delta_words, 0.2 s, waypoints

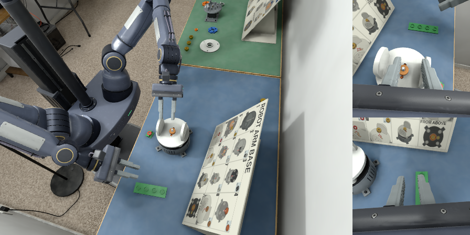R -203 675 227, 78 62 -8, -11 0 -99, 22. L -95 647 427, -10 64 -76, -99 0 13, 34. Base. Camera 813, -8 84 54, 100 9 0

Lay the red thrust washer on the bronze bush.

R right 0 tipaway 0 L left 33 up 24 away 18 cw 2 B500500500
